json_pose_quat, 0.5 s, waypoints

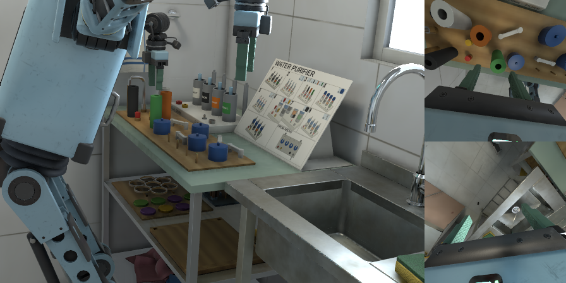R 334 -371 353, -1 0 -100, 42 91 0, 110. L 277 437 160, 1 0 -100, 20 -98 0, 62. Base. Camera -30 -1491 543, 25 93 -28, 97 -24 6
{"right": {"position": [0.334, -0.371, 0.353], "rotation": [0.003, -0.216, -0.976, 0.001], "gripper": 0.110}, "left": {"position": [0.277, 0.437, 0.160], "rotation": [0.001, -0.995, -0.101, -0.005], "gripper": 0.062}, "base": [0.000, 0.000, 0.000]}

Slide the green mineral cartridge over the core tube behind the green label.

{"left": {"position": [0.280, 0.431, 0.117], "rotation": [-0.003, -0.994, -0.105, -0.003]}}
